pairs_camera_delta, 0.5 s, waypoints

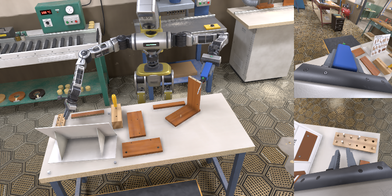R -574 131 1695, -43 85 31, -50 -51 70, 20. L 353 -151 1436, -41 84 -36, -88 -25 41, 42. Base. Camera 1194, -7 -79 -62

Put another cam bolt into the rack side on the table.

R: position x=-39 y=+27 z=-7 rotation rx=+0.0 ry=-0.1 rz=+0.0 | L: position x=+0 y=-1 z=+0 rotation rx=-0.1 ry=+0.0 rz=+0.0 grip=-10 | base forward=+0 left=+0 turn_left=+0.0
